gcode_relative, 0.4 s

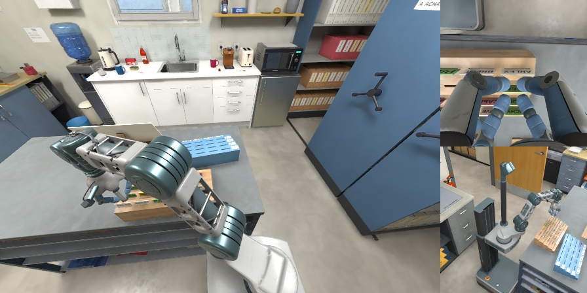R 338 513 163, 1 0 -100, 68 74 1, 21, tips 0 -20 157, 20 0 157, 0 20 158, -20 0 157. Base. Camera 21 156 703, 71 -6 -70, -9 -100 0

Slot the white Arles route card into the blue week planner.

G91 G1 X-13.6 Y4.9 Z-7.0 A0.0 B0.3 C0.0 S21.2
